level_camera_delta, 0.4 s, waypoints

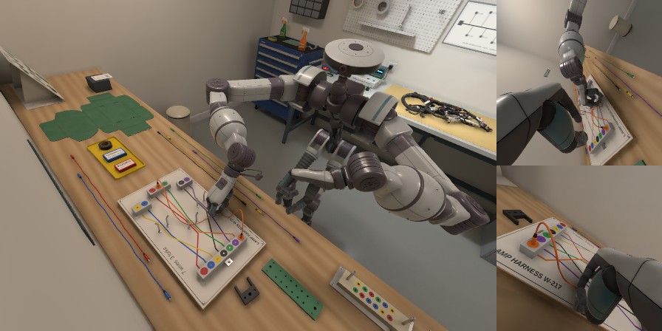R -36 753 540, -3 100 -3, -68 -4 -73, 0, tips 24 49 133, 28 65 135, 9 55 82. L 179 551 441, -48 79 -37, 73 13 -68, 10, tips 22 -36 153, 23 -80 155, 9 -54 93. Base. Camera 777, 7 67 74, 99 -11 0

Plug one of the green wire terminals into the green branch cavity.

R500500500500500500518t500482500i498520501m500500511 L500500500t499500500i500500500m500500500 B500500500
